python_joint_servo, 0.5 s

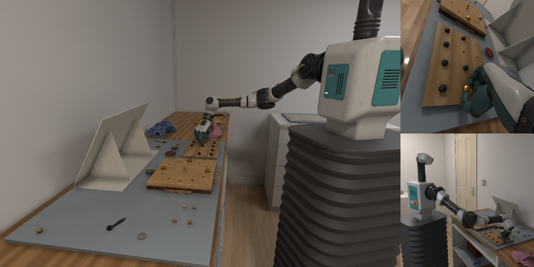R joints 9 61 67 95 -72 -71, 387 -563 20, 1 0 -100, 71 70 1, 8, tips 18 30 106, 18 62 108, 6 44 70, -10 40 62, -21 39 56. Torso joints 391. Base. Camera 635 620 434, -18 -94 -28, -98 19 0
arm.servo_j([0.151, 1.059, 1.174, 1.655, -1.250, -1.243])
arm.gripper.move(0.008)
arm.move_thumb(0.018, 0.030, 0.106)
arm.move_index(0.018, 0.062, 0.108)
arm.move_middle(0.006, 0.044, 0.070)
arm.move_ring(-0.010, 0.040, 0.062)
arm.move_little(-0.021, 0.039, 0.056)
torso.move(0.391)
base.move(0.000, 0.000, 0.000)

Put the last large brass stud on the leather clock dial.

arm.servo_j([0.137, 1.080, 1.197, 1.671, -1.246, -1.225])
arm.gripper.move(0.000)
arm.move_thumb(0.018, 0.035, 0.104)
arm.move_index(0.019, 0.055, 0.105)
arm.move_middle(0.006, 0.044, 0.065)
arm.move_ring(-0.010, 0.040, 0.058)
arm.move_little(-0.021, 0.040, 0.053)
